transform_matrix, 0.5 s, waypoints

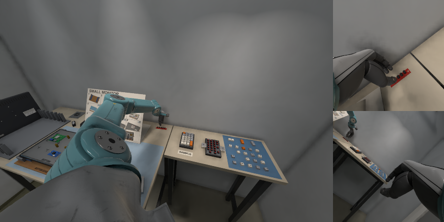R 361 -140 124, 40 41 -82, 58 58 57, 13, tips 15 27 125, 16 67 126, 6 44 74. L 424 715 42, -2 -2 -100, -65 -76 3, 22, tips 15 -28 125, 21 -65 125, 4 -65 125. Base. Head 60 32. Camera 105 78 598, 42 73 -53, 87 -50 0
right matrix: -0.710 0.579 0.401 0.361 0.704 0.582 0.407 -0.140 0.002 0.571 -0.821 0.124; gripper: 0.013; thumb: 0.015 0.027 0.125; index: 0.016 0.067 0.126; middle: 0.006 0.044 0.074
left matrix: 0.759 -0.651 -0.023 0.424 -0.652 -0.758 -0.024 0.715 -0.002 0.033 -0.999 0.042; gripper: 0.022; thumb: 0.015 -0.028 0.125; index: 0.021 -0.065 0.125; middle: 0.004 -0.065 0.125
base: 0.000 0.000 0.000
head: 1.048 0.561

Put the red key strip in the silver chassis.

right matrix: -0.710 0.579 0.401 0.360 0.704 0.582 0.407 -0.140 0.002 0.571 -0.821 0.124
left matrix: 0.759 -0.651 -0.023 0.426 -0.651 -0.759 -0.024 0.709 -0.001 0.033 -0.999 0.007; thumb: 0.015 -0.028 0.124; index: 0.021 -0.066 0.126
